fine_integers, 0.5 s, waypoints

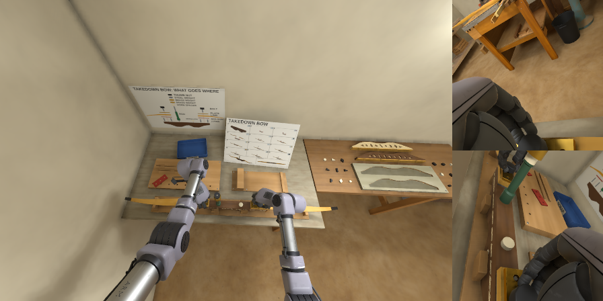R 440 -174 112, 0 -1 -100, 53 84 -1, 24, tips 16 27 124, 22 67 125, 5 66 125, -11 40 65, -27 38 59. L 456 136 113, 1 0 -100, 87 49 1, 27, tips 15 -26 124, 22 -69 125, 5 -68 125, -11 -40 66, -27 -38 59. Base. Head 0 58. Camera 229 0 968, 53 0 -85, 0 -100 0
43985,-17419,11225,8727,30110,-158,2428,1574,2714,12402,2225,6674,12468,500,6609,12494,-1133,4022,6530,-2709,3779,5898,45562,13572,11328,15827,27096,64,2706,1494,-2629,12426,2241,-6857,12508,500,-6812,12468,-1129,-3989,6564,-2709,-3776,5893,0,0,0,3,10110

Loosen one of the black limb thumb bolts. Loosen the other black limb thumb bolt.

44024,-17427,11247,-8406,30287,-71,822,1734,5334,11483,2123,5362,12081,500,5299,11988,-1140,4025,5913,-2714,3780,5437,45466,13568,11323,-772,31422,25,783,1992,-6305,10851,2031,-4841,11866,500,-5060,11790,-1135,-3991,6033,-2714,-3778,5463,-8,-13,2,0,10110
